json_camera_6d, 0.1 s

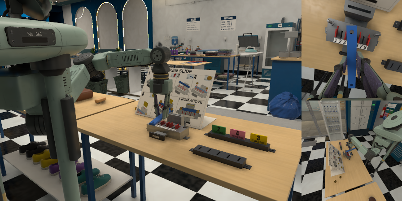R 46 56 964, 2 97 25, 91 9 -41, 23. Base. Camera 415, -3 -97 -26
{"arm": {"position": [0.046, 0.056, 0.964], "rotation": [0.421, -0.240, 0.875, 0.907, 0.086, -0.413], "gripper": 0.023}, "base": [0.000, 0.000, 0.000]}

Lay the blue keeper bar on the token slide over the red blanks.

{"arm": {"position": [0.051, 0.053, 0.974], "rotation": [0.257, -0.259, 0.931, 0.966, 0.045, -0.254], "gripper": 0.000}, "base": [0.000, 0.000, 0.000]}
